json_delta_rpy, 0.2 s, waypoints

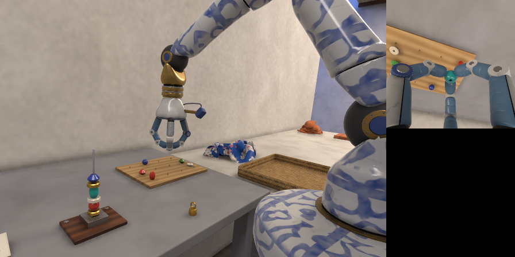R 495 159 100, 1 0 -100, 0 100 0, 15, tips 0 -16 131, 14 7 131, -13 7 132. Base. Camera -72 486 272, 80 -58 -16, -57 -82 7

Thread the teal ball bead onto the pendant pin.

{"arm": {"position": {"x": -67.4, "y": 127.0, "z": 55.0}, "rotation": {"roll": 0.4, "pitch": 0.5, "yaw": -0.3}, "grip": 0.00, "thumb": {"thumb_x": 0.0, "thumb_y": 3.0, "thumb_z": -1.4}, "index": {"index_x": -6.2, "index_y": -2.6, "index_z": -3.3}, "middle": {"middle_x": 5.8, "middle_y": -2.5, "middle_z": -3.2}}, "base": {"forward": 0.1, "left": -0.2, "turn_left": 0.0}}
